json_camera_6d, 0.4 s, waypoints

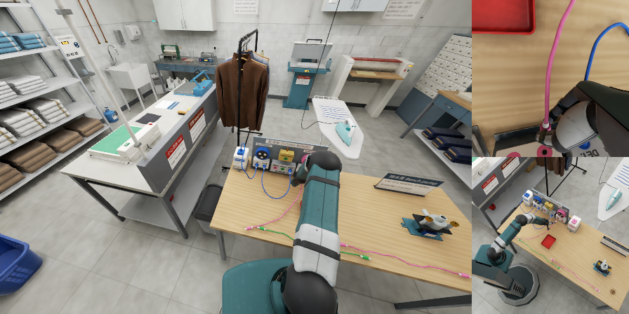R 443 152 1066, 68 -14 72, -55 55 63, 4, tips 15 34 125, 16 60 126, 6 45 63. Base. Camera 1726, 0 -72 -69
{"arm": {"position": [0.443, 0.152, 1.066], "rotation": [0.482, 0.825, -0.296, -0.552, 0.548, 0.629], "gripper": 0.004, "thumb": [0.015, 0.034, 0.125], "index": [0.016, 0.060, 0.126], "middle": [0.006, 0.045, 0.063]}, "base": [0.000, 0.000, 0.000]}

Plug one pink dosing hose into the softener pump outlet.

{"arm": {"position": [0.449, 0.137, 1.078], "rotation": [0.511, 0.817, -0.266, -0.528, 0.543, 0.654], "gripper": 0.000, "thumb": [0.017, 0.051, 0.119], "index": [0.019, 0.042, 0.119], "middle": [0.006, 0.045, 0.063]}, "base": [0.000, 0.000, 0.000]}
